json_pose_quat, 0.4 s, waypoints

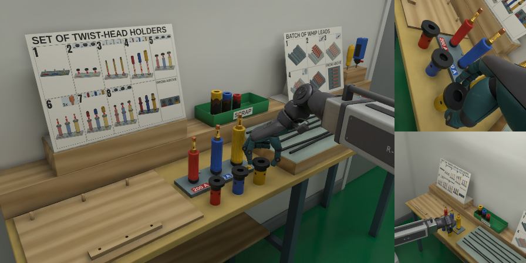R 604 -156 79, 0 0 -100, 85 53 0, 54, tips 15 11 122, 24 79 123, 6 82 123, -9 31 79, -18 32 70. Base. Camera 146 581 572, 64 -64 -43, -71 -71 1
{"arm": {"position": [0.604, -0.156, 0.079], "rotation": [0.002, -0.486, -0.874, 0.001], "gripper": 0.054, "thumb": [0.015, 0.011, 0.122], "index": [0.024, 0.079, 0.123], "middle": [0.006, 0.082, 0.123], "ring": [-0.009, 0.031, 0.079], "little": [-0.018, 0.032, 0.070]}, "base": [0.000, 0.000, 0.000]}

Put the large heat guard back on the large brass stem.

{"arm": {"position": [0.605, -0.156, 0.076], "rotation": [-0.002, -0.490, -0.872, 0.003], "gripper": 0.047, "index": [0.024, 0.076, 0.123], "middle": [0.006, 0.074, 0.123], "ring": [-0.009, 0.031, 0.077], "little": [-0.017, 0.033, 0.071]}}
